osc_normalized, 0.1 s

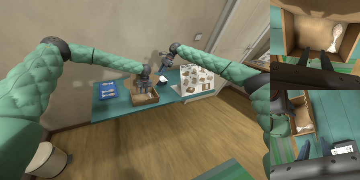R 885 -161 231, -13 39 -91, 95 30 -1, 31. L 738 -17 109, 0 0 -100, 22 -98 0, 32. Base. Head 4 39. Camera 150 12 615, 77 6 -64, 8 -100 0

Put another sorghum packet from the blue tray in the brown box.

[-0.002, -0.003, 0.002, 0.000, 0.000, 0.000, 0.44, -0.047, 0.133, 0.004, 0.012, 0.004, -0.041, 0.42, 0.000, 0.000, 0.000, 0.000, 0.000]
